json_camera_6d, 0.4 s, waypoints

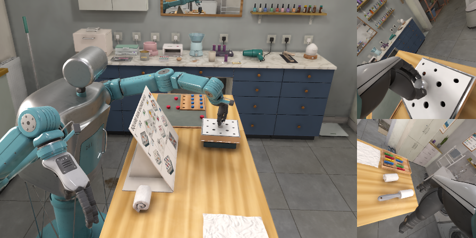R -234 209 741, -1 90 44, 71 32 -63, 96, tips 15 -12 123, 21 106 124, 4 106 125. L 201 8 1466, -1 90 44, -43 39 -81, 28, tips 15 -22 125, 22 -65 126, 4 -65 126. Base. Camera 1588, 1 -90 -44
{"right": {"position": [-0.234, 0.209, 0.741], "rotation": [0.709, -0.303, 0.637, 0.705, 0.319, -0.633], "gripper": 0.096, "thumb": [0.015, -0.012, 0.123], "index": [0.021, 0.106, 0.124], "middle": [0.004, 0.106, 0.125]}, "left": {"position": [0.201, 0.008, 1.466], "rotation": [0.904, 0.198, -0.378, -0.427, 0.395, -0.814], "gripper": 0.028, "thumb": [0.015, -0.022, 0.125], "index": [0.022, -0.065, 0.126], "middle": [0.004, -0.065, 0.126]}, "base": [0.000, 0.000, 0.000]}

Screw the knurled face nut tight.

{"right": {"position": [-0.234, 0.208, 0.741], "rotation": [0.706, -0.309, 0.638, 0.708, 0.320, -0.629], "gripper": 0.096, "thumb": [0.015, -0.012, 0.123], "index": [0.021, 0.106, 0.124], "middle": [0.004, 0.106, 0.125]}, "left": {"position": [0.201, 0.009, 1.465], "rotation": [0.395, 0.407, -0.824, -0.919, 0.164, -0.359], "gripper": 0.009, "thumb": [0.017, -0.046, 0.118], "index": [0.020, -0.051, 0.120], "middle": [0.004, -0.058, 0.122]}, "base": [0.000, 0.000, 0.000]}
